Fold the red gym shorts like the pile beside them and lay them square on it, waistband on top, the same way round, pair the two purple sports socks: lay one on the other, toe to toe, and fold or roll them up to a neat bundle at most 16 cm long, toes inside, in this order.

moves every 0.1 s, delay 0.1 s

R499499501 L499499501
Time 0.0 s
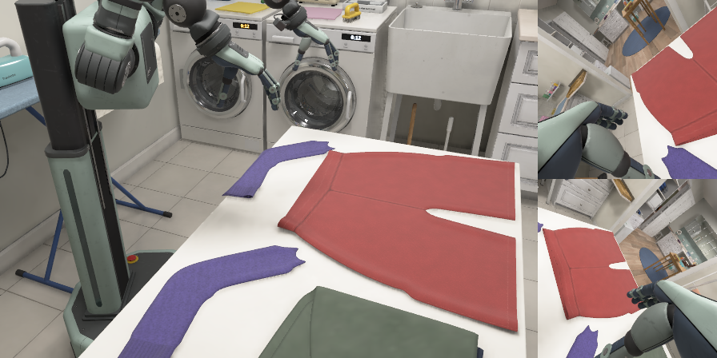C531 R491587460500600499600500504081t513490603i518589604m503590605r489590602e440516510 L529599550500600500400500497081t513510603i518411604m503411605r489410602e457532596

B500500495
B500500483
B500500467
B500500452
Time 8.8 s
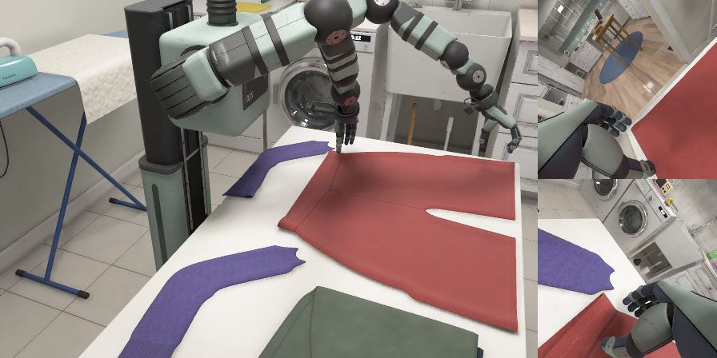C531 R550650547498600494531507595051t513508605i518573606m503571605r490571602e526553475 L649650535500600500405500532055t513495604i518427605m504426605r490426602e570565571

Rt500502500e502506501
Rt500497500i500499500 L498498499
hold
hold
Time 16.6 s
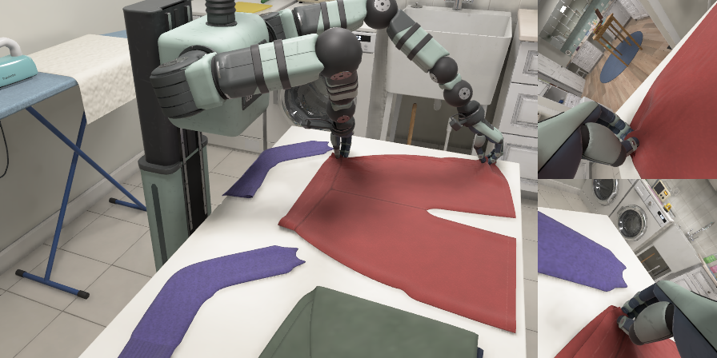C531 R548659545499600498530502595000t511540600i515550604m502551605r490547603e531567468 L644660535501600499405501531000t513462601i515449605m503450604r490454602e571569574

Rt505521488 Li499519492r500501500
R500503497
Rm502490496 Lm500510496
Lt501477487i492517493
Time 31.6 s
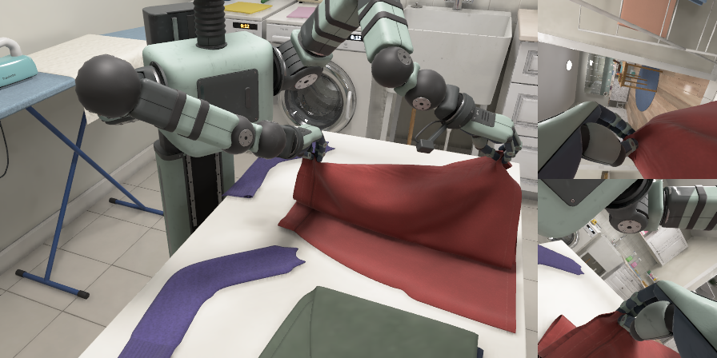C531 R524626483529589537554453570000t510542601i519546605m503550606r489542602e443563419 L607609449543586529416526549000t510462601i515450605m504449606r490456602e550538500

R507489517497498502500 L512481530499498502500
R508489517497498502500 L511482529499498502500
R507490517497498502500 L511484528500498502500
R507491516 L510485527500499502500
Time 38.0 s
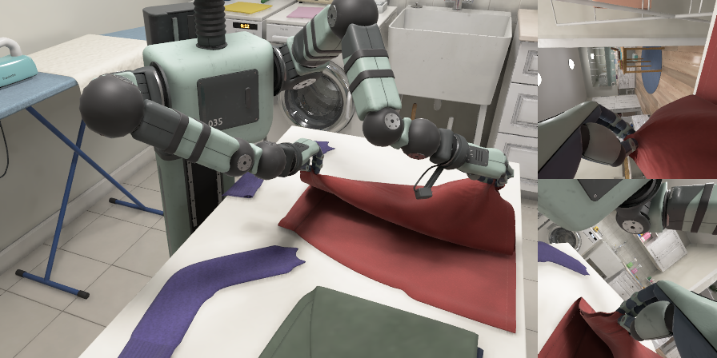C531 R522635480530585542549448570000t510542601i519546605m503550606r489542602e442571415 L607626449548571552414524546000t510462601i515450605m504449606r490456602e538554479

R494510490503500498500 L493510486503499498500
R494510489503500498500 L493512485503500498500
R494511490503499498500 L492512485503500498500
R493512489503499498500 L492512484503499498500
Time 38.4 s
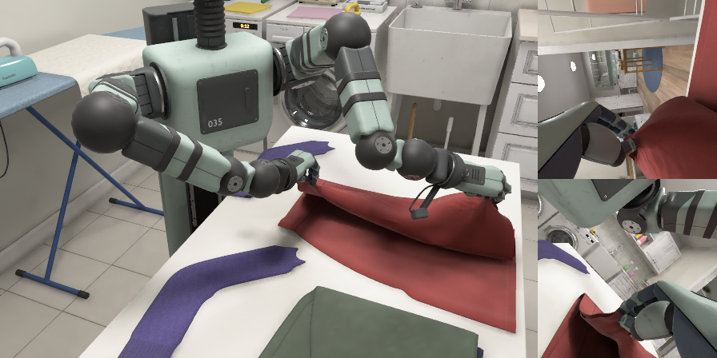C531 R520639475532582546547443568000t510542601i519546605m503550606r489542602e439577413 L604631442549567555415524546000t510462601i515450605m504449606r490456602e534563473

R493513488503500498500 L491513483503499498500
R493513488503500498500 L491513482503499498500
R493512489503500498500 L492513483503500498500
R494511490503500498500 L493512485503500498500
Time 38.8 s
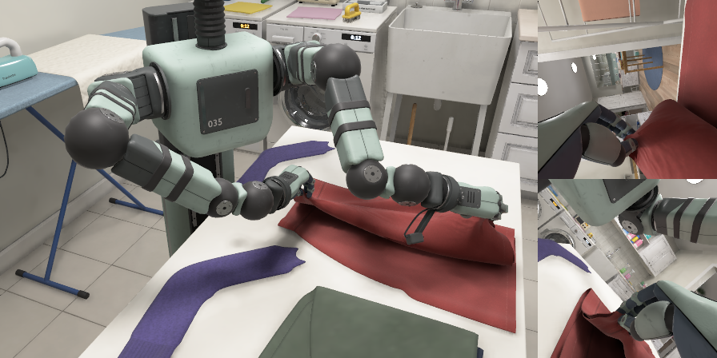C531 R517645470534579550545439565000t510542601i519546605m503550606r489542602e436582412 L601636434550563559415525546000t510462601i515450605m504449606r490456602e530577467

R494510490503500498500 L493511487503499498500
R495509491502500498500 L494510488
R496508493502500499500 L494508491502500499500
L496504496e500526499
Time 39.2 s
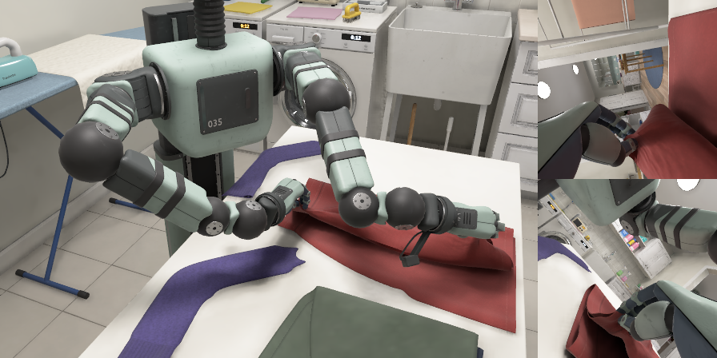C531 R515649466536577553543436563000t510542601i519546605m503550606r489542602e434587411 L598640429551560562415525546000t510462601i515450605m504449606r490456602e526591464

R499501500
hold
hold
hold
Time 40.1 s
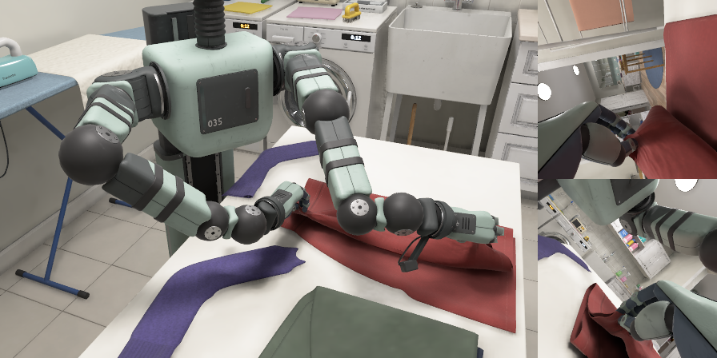C531 R515649465536576553544436563000t510542601i519546605m503550606r489542602e434587411 L598641428551559562415525547000t510462601i515450605m504449606r490456602e527594465

hold
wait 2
R500500501 L497499498498501502500
R499500500 L495498494496503503500
R499501499 L495498492494503503500
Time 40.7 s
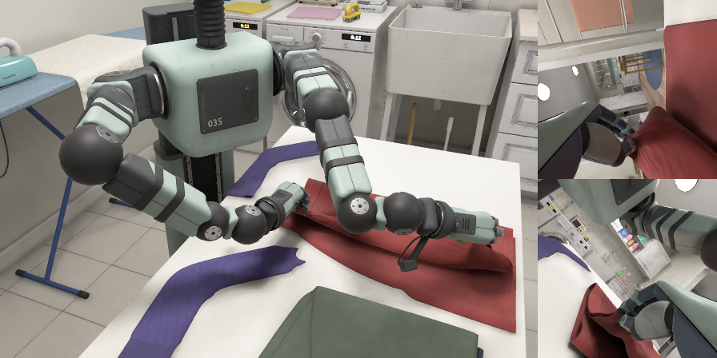C531 R515649465536576553544436563000t510542601i519546605m503550606r489542602e434587411 L597641426551562560415524548000t510462601i515450605m504449606r490456602e527592465

R499501499 L495498493494503503500
R499500500 L496498494495503503500
R499499500499500499500i498482491 L497498496496503503500
R499499500t505515492i498486494m501490496r500501500 L498498498497502502500t505483492i502516494m500510496r500499500
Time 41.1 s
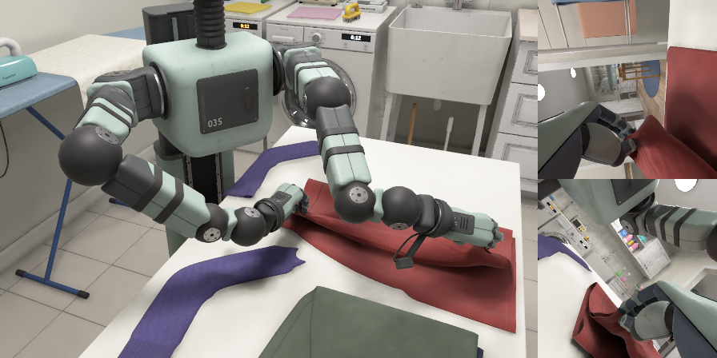C531 R514650464537576553543436563000t510542601i518546605m503550606r489542602e433587411 L596641423551568553416524549000t510462601i515450605m504449606r490456602e528586465

R499500500t503501500i499495498m500494498r500504500 L498499499498501501500t504498500i502507498m500504498r500496500
Rt503487503i500504500m500501499r500507500 L499499500498501501500t503509503i502499500m500500499r500493500
R500500500t503489503i500501500m500497499r500505500 L499499500t502509503i500499500m500501499
R500499500t504485503i499504500m501501499r500506500 L499498501499501501500t501512502i500495500m500497500r500493500
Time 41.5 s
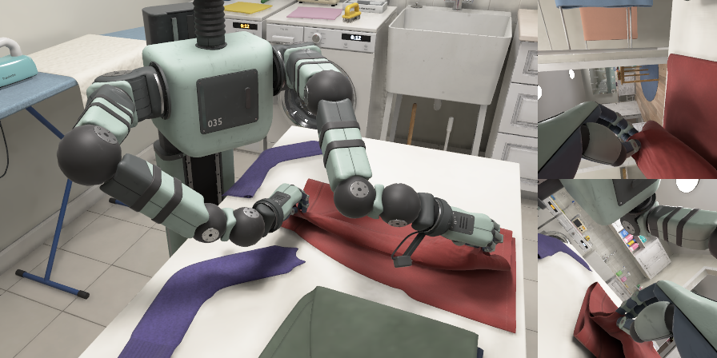C531 R514650464537577553543436563003t512533604i518549605m503550605r489548602e433587411 L595641422550570550417524550007t513469604i517450605m504450605r490450602e528584465

Rt501494501i500501500m501500500r500502500 L499498501t500506501i500498500m500499500r500498500
R499499500t500495500i500504500m500504500r500505500 L500497500499501500500t500505500i500496500m500496500r500496500
Rt499500500i500501500m500501500r500501500 L499497500499501500500t500500499i500499500m500499500r500499500
R499499499499501501500t500497500i500504500m500504500r500504500 L499497500498502501500t500502500i500496500m500496500r500496500
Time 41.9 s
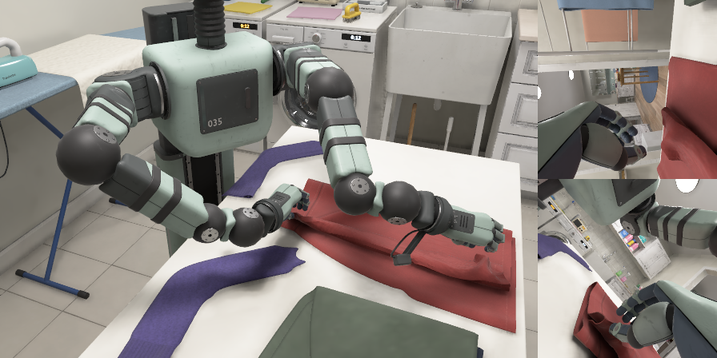C531 R514650463537576553543436563013t513526604i518552605m503552605r489552602e433587411 L595640421551571549417524551017t513476605i517447605m504447605r490446602e528583465

R499497499498502502500t500499500i500501500m500502500r500501500 L499496499497502502500t500501500i500499500m500499500r500499500
R498495498498503502500t500496500i500505500m500505500r500505500 L498494500496503503500t500504500i500496500m500496500r500496500
R498494497498503502500t500499500i500501500m500501500r500501500 L497493500496503503500t500501500i500499500m500499500r500499500
R497493496498503502500t500496500i500504500m500504500r500504500 L497491499496503502500t500504500i500496500m500495500r500496500
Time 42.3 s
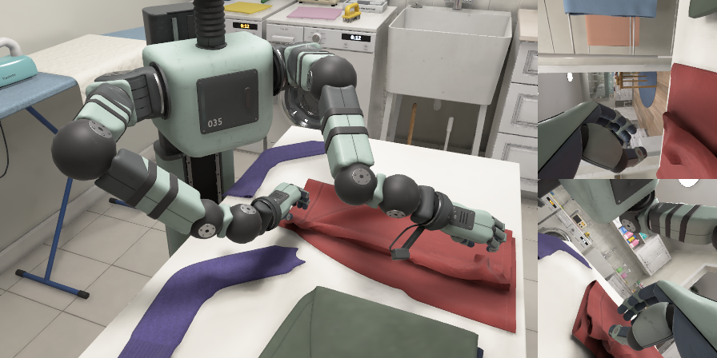C531 R513648462537579549547438563019t512524605i518555605m504555605r489555602e431584411 L594638420550575543419524553022t513478604i518443605m503444605r490443602e530576467

R496491495498503501500t500499500i500501500m500501500r500501500e489493500 L497491498496503502500t500501500i500499500m500499500r500499500
R495489494498503501500t500496500i500504500m500504500r500504500e488492501 L497489498496503503500t500504500i500496500m500496500r500496500
R495487493497503502500t500499500i500501500m500501500r500501500e488490502 L497488499497503503500t500501500i500499500m500499500r500499500
R495486493497502502500t500496500i500504500m500504500r500504500e489488502 L496487499497503502500t500504500i500496500m500496500r500496500
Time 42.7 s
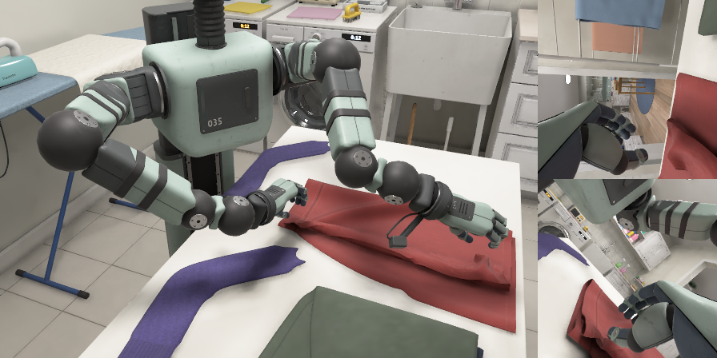C531 R511644459537581545551442563024t512521605i518558605m503558605r489558602e426580411 L592634418549579537420523555028t513481604i518440605m503440605r490440602e531569469

R495485493498502502500t500499500i500501500m500501500r500501500 L496486498496503502500t500501500i500499500m500499500r500499500
R495485492498503502500t500496500i500504500m500504500r500504500 L495485498496503503500t500504500i500496500m500496500r500496500
R494484491498503502500t500499500i500501500m500501500r500501500 L495485498496503503500t500501500i500499500m500499500r500499500
R494482490498503502500t500496500i500504500m500504500r500504500 L495483498496503502500t500505500i500496500m500496500r500496500
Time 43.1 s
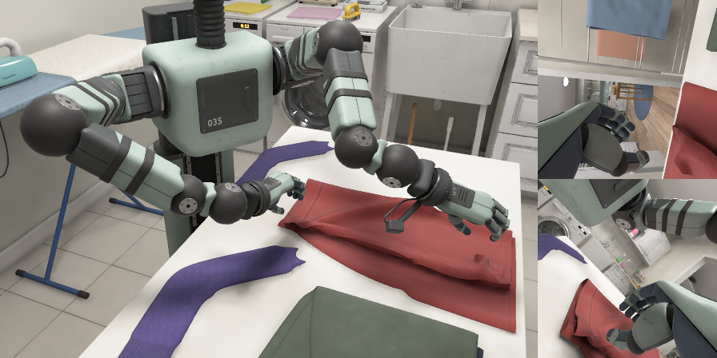C531 R509638455537583541555445563030t512518605i518561606m503561605r489561602e420574413 L590628416548582531422524558033t512483604i518437605m503437605r489437602e532562472

R494483491498502501500t500493500i500506500m500506500r500506500 L495485498497503502500t500507500i500494500m500494500r500494500
R496489495498501501500t500490500i500509500m500509500r500509500 L497489499498502502500t500508500i500492500m500492500r500492500
hold
Li500497500
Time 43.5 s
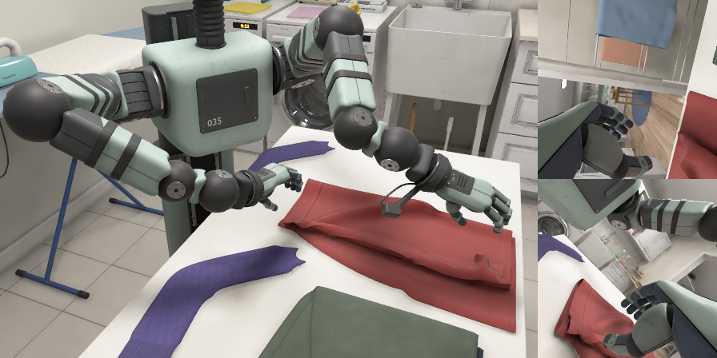C531 R507633452536585539557447563044t512511605i518568606m503568606r489568603e416571414 L589624415547584527423524559046t512490604i518431606m503431605r489431603e532558474

Lm500499500
hold
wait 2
R500500502 L501500501
hold
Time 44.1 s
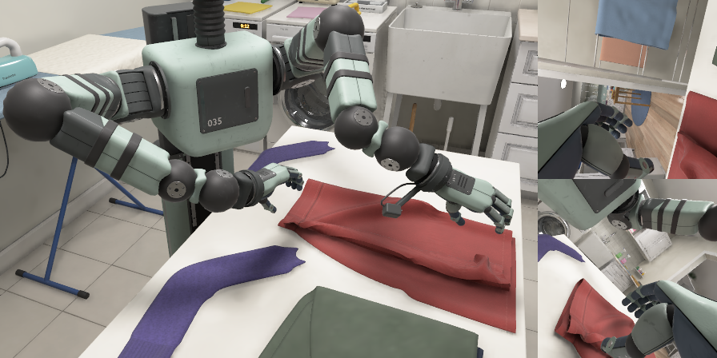C531 R507633452536585539557447563049t512508605i518570606m503570605r489571602e416571414 L589624415547584527423524559050t512492604i518429606m503429605r489429602e532558475

hold
hold
L501502507499500502500t500502500i500499500m500499500r500498500
L502505513497500504500
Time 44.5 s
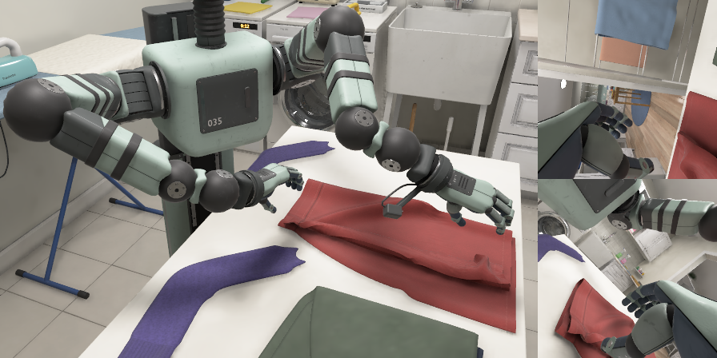C531 R507633452536585539557447563049t512508605i518570606m503570605r489571602e417571414 L589625416546585526423523559050t512492604i518429606m503429605r489429602e533557475

L503507516496501505500t500505500i500495500m500495500r500495500
L504508518496501506500t500501500i500498500m500498500r500499500
L504509518496500507500t500504500i500496500m500496500r500497500
L505510519495500508500t500502500i500499500m500499500r500499500
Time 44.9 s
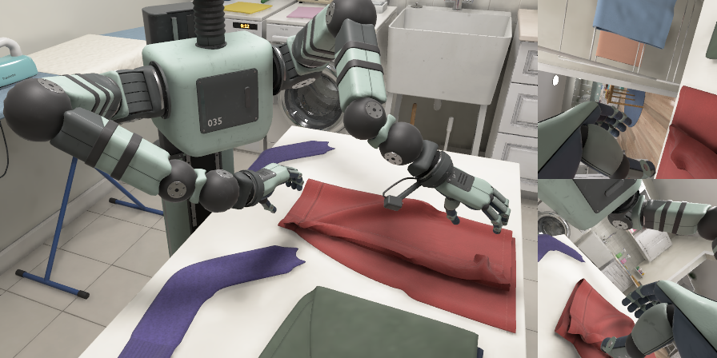C531 R507633452536585539557447563049t512508605i518570606m503570605r489571602e417571414 L590629422538590521421520558057t512495604i518426606m503426605r489425603e540552481

L504511519495500508500t500505500i500495500m500495500r500495500
L505512521495500508500t500502500i500498500m500498500r500498500
L506512521494500509500t500504500i500496500m500496500r500496500
L506513521494501509500t500502500i500498500m500498500r500498500
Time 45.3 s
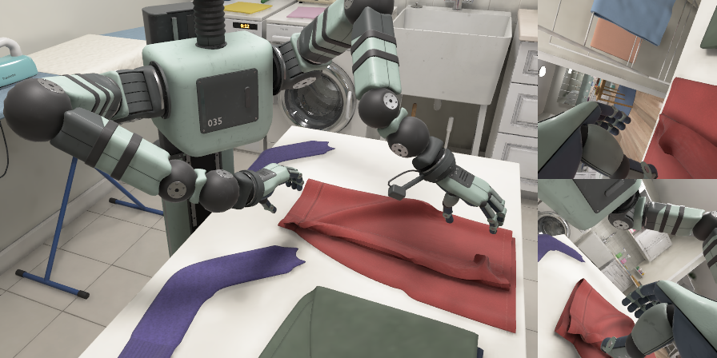C531 R507633452536585539557447563049t512508605i518570606m503570605r489571602e417571414 L592634430527595514419515557064t512499605i518422606m503422605r489422603e550548489

L506514521494501509500t500505500i500495500m500495500r500495500
L507514521494500510500t500507500i500494500m500493500r500493500
L508515521495500510500t500509499i500493499m500490500r500492500
L509515521495499509500i500494499r500493499
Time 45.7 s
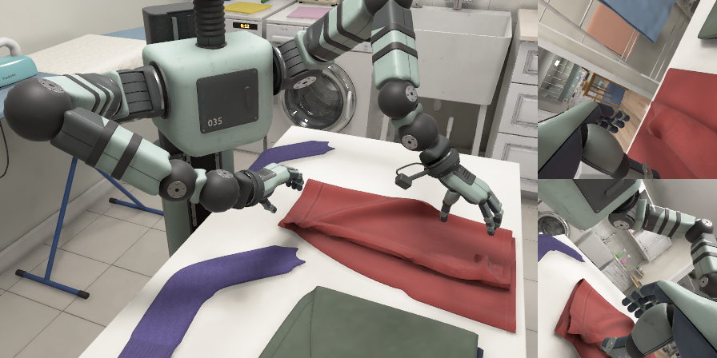C531 R507633452536585539557447563049t512508605i518570606m503570605r489571602e417571414 L593640437515599506418509557077t512505605i518415606m503416606r489415603e558547496

L509516521495499508500
L508516520495499508500
L507515518495499508500
L505514515496499507500
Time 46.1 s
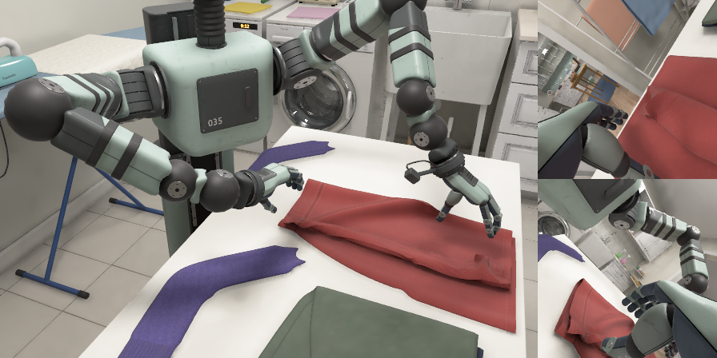C531 R507633452536585539557447563049t512508605i518570606m503570605r489571602e417571414 L597647445501600498416502555081t512510603i518411604m503410606r489410602e570550509

L503513510497499506500
L502512505498499504500
L501511502
L500510501
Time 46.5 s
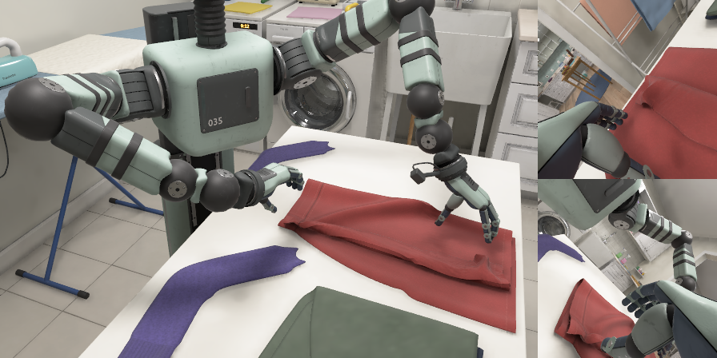C531 R507633452536585539557447563049t512508605i518570606m503570605r489571602e417571414 L598653448495600495416499554081t512510603i518411604m503410606r489410602e574554512

L499509501
L499507501
L499504501
hold
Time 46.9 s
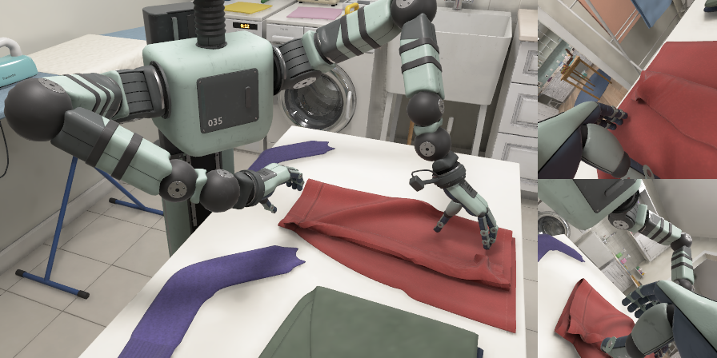C531 R507633452536585539557447563049t512508605i518570606m503570605r489571602e417571414 L598656448495600495416499554081t512510603i518411604m503410606r489410602e575555510

hold
hold
hold
L499499500
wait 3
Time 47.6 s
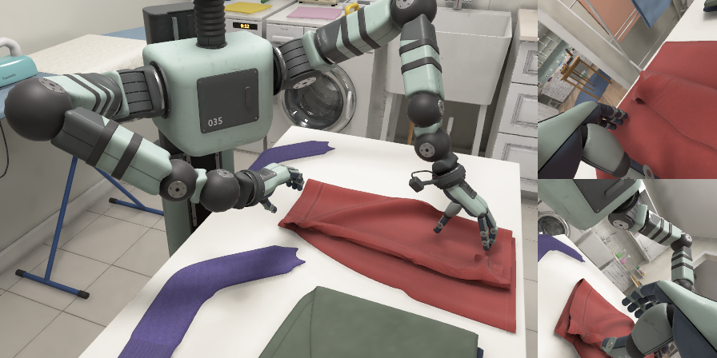C531 R507633452536585539557447563049t512508605i518570606m503570605r489571602e417571414 L598656448495600495416499554081t512510603i518411604m503410606r489410602e575556510

L499500500
L499502500499500501500
L500504501
L500504501
L499503501
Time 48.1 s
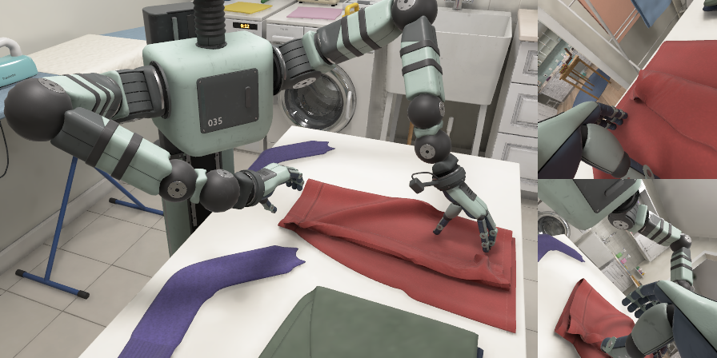C531 R507633452536585539557447563049t512508605i518570606m503570605r489571602e417571414 L598657448495600495416498554081t512510603i518411604m503410606r489410602e575556510

L499503500
L499503501
L500503501
L500503501
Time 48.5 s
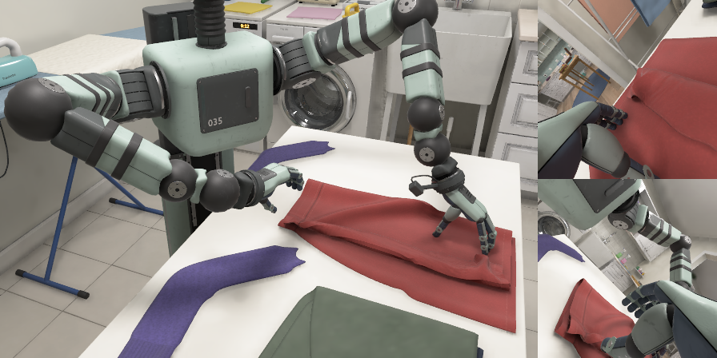C531 R507633452536585539557447563049t512508605i518570606m503570605r489571602e417571414 L598659448495600494416498554081t512510603i518411604m503410605r489410602e576557509

L499499501
hold
hold
hold
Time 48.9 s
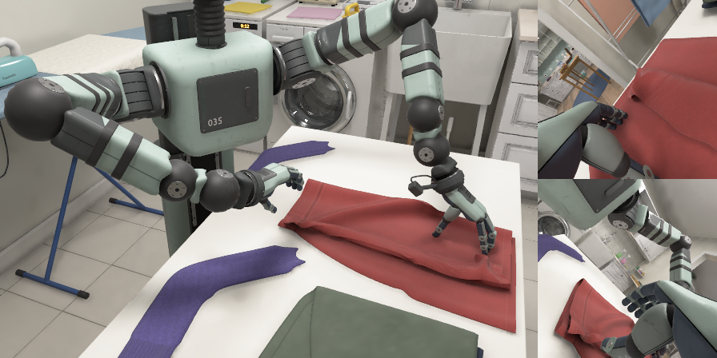C531 R507633452536585539557447563049t512508605i518570606m503570605r489571602e417571414 L597659448495600494416499554081t512510603i518411604m503410605r489410602e576557509

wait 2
L499498498502501500500
L499497495503501500500m501501500
L496497490
L493498486
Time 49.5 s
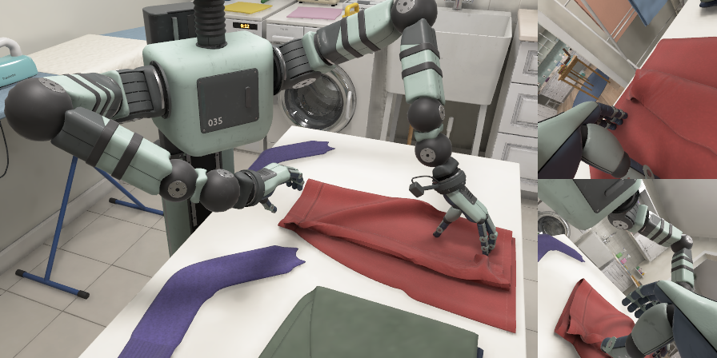C531 R507633452536585539557447563049t512508605i518570606m503570605r489571602e417571414 L597658445495600497416497555081t512510603i518411604m504411605r489410602e574557507

L492499484
L492500485m499500500
L493499484
L493499484
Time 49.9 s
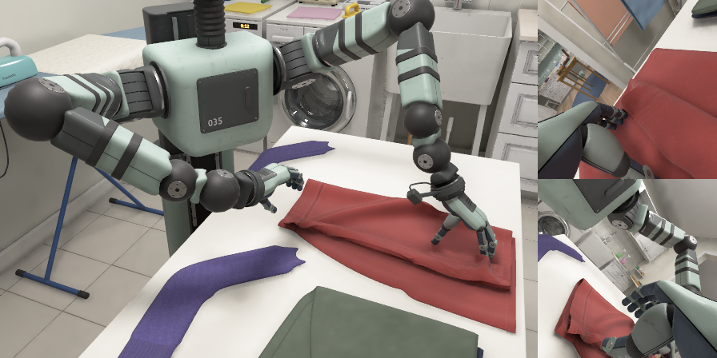C531 R507633452536585539557447563049t512508605i518570606m503570605r489571602e417571414 L594658439495600497416497555081t512510603i518411604m503411605r489410602e571558501

L493499485
L492499485
L492499485
L492499485
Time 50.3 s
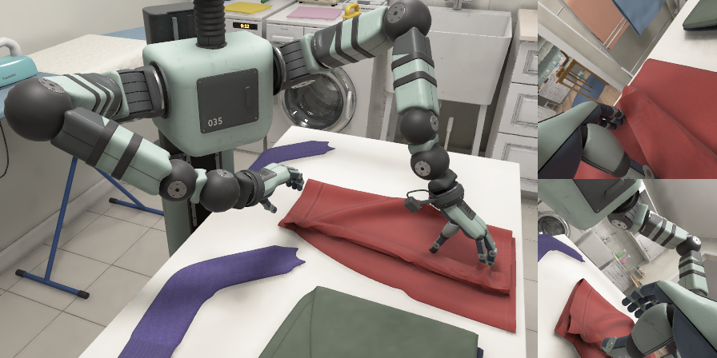C531 R507633452536585539557447563049t512508605i518570606m503570605r489571602e417571414 L591658432495600497416497555081t512510603i518411604m503411605r489410602e568559496

L492499484
L493500485
L493499485
L493499486
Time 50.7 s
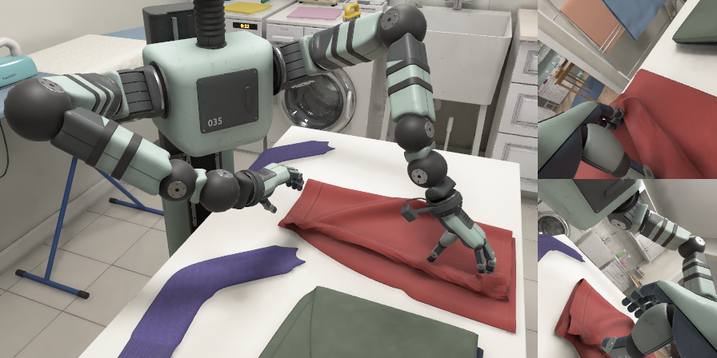C531 R507633452536585539557447563049t512508605i518570606m503570605r489571602e417571414 L588658425495600497416497555081t512510603i518411604m503411605r489410602e565561491

L495499491
hold
L500499501
hold
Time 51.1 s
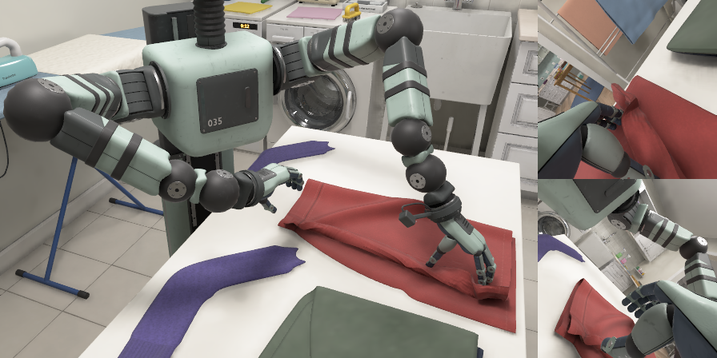C531 R507633452536585539557447563049t512508605i518570606m503570605r489571602e417571414 L587658422495600498416497555081t512510603i518411604m503411605r489410602e563562489

hold
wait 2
L501499501
hold
hold
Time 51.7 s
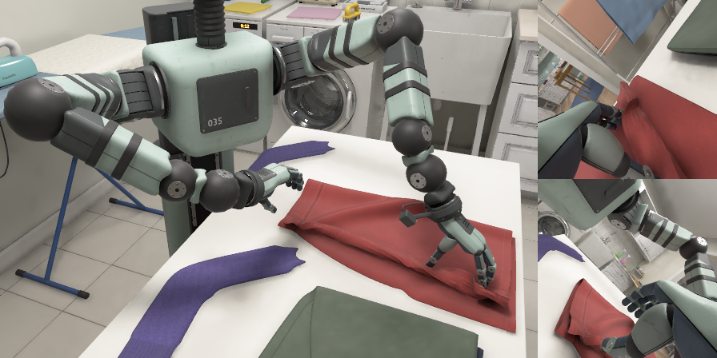C531 R507633452536585539557447563049t512508605i518570606m503570605r489571602e417571414 L588658423495600497416497555081t512510603i518411604m503411605r489410602e563562489

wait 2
L497500497500499500500
L494500493
L492500489
L493500488
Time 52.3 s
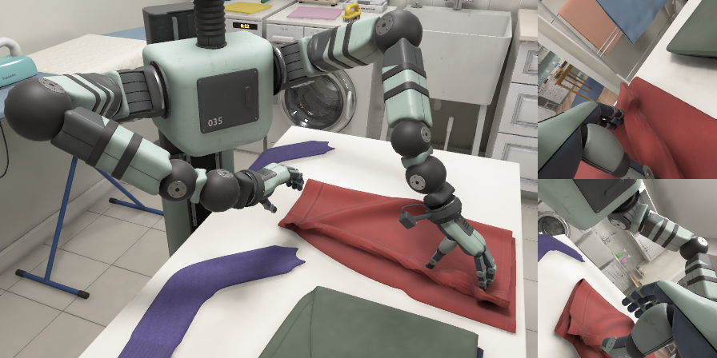C531 R507633452536585539557447563049t512508605i518570606m503570605r489571602e417571414 L586658420495600497416497554081t512510603i518411604m503411605r489410602e561563487

L493499487499499500500
L494499487
L493499487
L494500487
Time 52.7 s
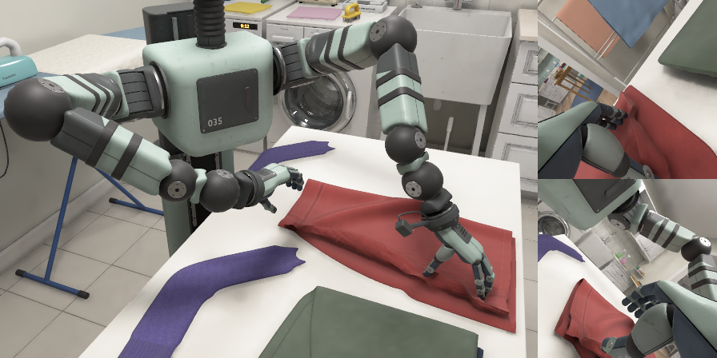C531 R507633452536585539557447563049t512508605i518570606m503570605r489571602e417571414 L584658415495600497415497553081t512510603i518411604m503411605r489410602e558566483

L494499486
L494499487
L493499487
L493499487
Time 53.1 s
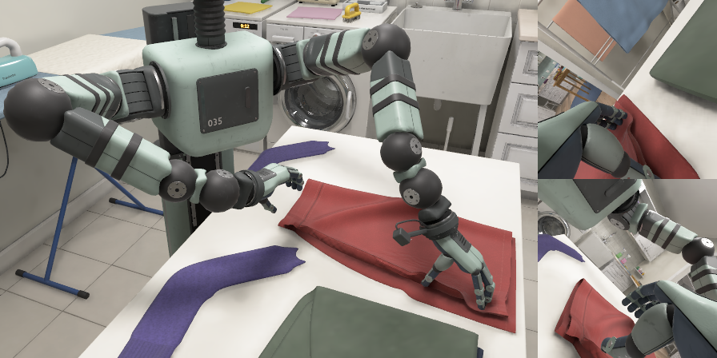C531 R507633452536585539557447563049t512508605i518570606m503570605r489571602e417571414 L581658409495600497415497553081t512510603i518411604m503411605r489410602e554568479

L494499487
L494499488
L495494491
L497489495
